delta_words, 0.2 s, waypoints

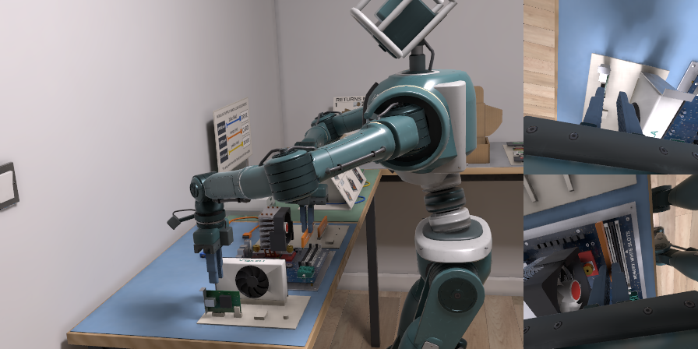R 84 543 1683, -4 100 1, 96 4 -27, 5. L -146 541 1377, 0 100 1, 28 -1 96, 20. Base. Camera 638, -2 22 97, 100 8 0

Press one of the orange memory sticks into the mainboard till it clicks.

R down 14 near 13 tipaway 0 close 5 L right 0 B500500500
